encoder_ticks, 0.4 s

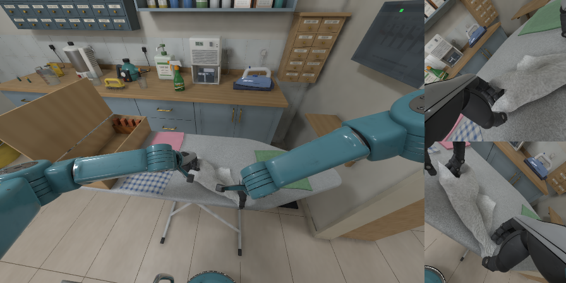R joints 106 19 -124 122 58 -70 122, 380 -73 901, -24 3 -97, 96 -14 -24, 40, tips 15 19 125, 21 75 126, 4 75 125. L joints 64 44 -78 118 32 -72 63, 469 131 907, 0 0 -100, -97 24 0, 28, tips 15 -25 124, 21 -69 125, 4 -68 125. Torso joints 333. Base. Head 6 43. Camera 142 8 1394, 73 7 -68, 10 -99 0
3249,2260,632,3437,2703,1254,3435,40,15,19,125,21,75,126,4,75,125,2775,2544,1155,3395,2414,1225,2770,28,15,-25,124,21,-69,125,4,-68,125,333,0,0,2048,2114,2538

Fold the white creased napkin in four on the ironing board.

3232,2212,599,3488,2577,1154,3578,41,15,19,125,21,75,126,4,75,125,2776,2544,1155,3396,2414,1224,2770,28,15,-24,124,21,-69,125,4,-68,125,333,0,0,2048,2113,2538
